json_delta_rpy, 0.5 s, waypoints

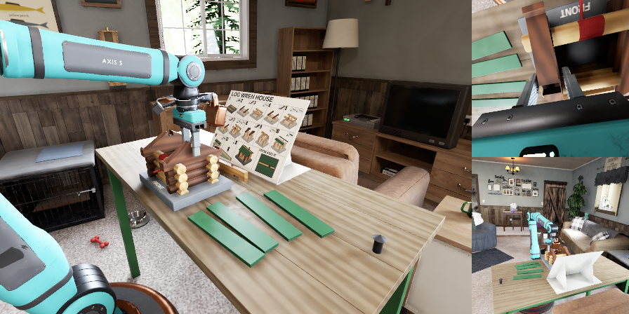R 427 25 149, 0 0 -100, 0 100 0, 42. Camera 77 -614 405, 59 72 -37, 77 -64 -2

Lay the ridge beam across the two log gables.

{"arm": {"position": {"x": 5.0, "y": 2.0, "z": 41.1}, "rotation": {"roll": -0.1, "pitch": -0.1, "yaw": 0.0}}}
